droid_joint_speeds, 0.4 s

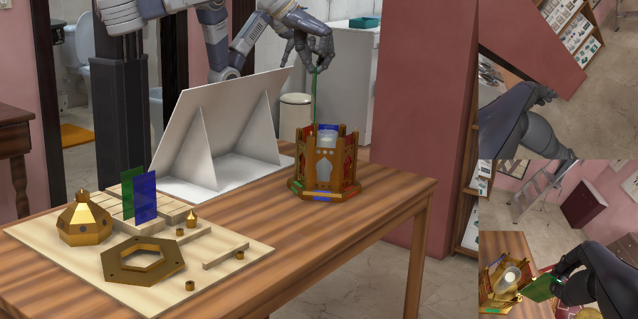R joints 41 91 -74 62 93 -62 -13, 667 -213 315, 9 6 -99, 84 54 11, 0, tips 14 39 124, 23 52 125, 6 53 125, -10 43 56, -22 42 50. L joints 80 20 -11 119 9 -102 -3, 244 549 171, 0 0 -100, -50 -86 0, 96, tips 15 12 123, 21 -106 124, 4 -106 125, -13 -107 122, -28 -104 102. Torso joints 609. Base. Camera 1216 -1415 553, -50 80 -33, 85 53 1

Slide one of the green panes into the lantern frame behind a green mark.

[-0.85, 0.05, 0.10, -0.93, 0.26, -0.15, -0.78, 1.00, 0.000, 0.000, 0.000, 0.000, 0.000, 0.000, 0.000, 0.000, 0.000, 0.000, 0.000, 0.000, 0.000, 0.000, 0.000, 0.00, 0.02, 0.00, 0.01, 0.01, -0.02, 0.00, 0.00, 0.000, 0.000, 0.000, 0.000, 0.000, 0.000, 0.000, 0.000, 0.000, 0.000, 0.000, 0.000, 0.000, 0.000, 0.000, -0.006, 0.000, 0.000, 0.000]
